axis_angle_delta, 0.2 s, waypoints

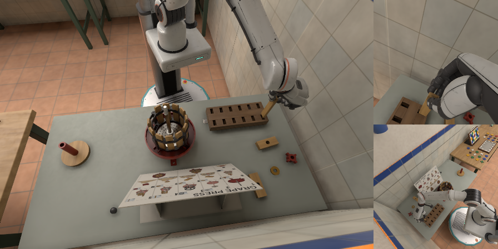R 612 264 203, -24 8 -97, 28 96 1, 6, tips 21 52 176, 33 79 178, 8 79 177, -14 58 83, -30 58 75. Base. Camera 883 -268 806, -44 19 -88, 39 92 0

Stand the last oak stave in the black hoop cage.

position: -5.1 -10.5 7.5; rotation: -0.03 0.06 -1.00 6.2; gripper: 0.0; thumb: 0.3 2.4 -0.9; index: -0.2 -1.3 -0.5; middle: -0.1 -1.3 -0.6; ring: -0.1 0.2 -0.3; little: 0.0 0.1 -0.3
base: 0.0 0.0 0.0
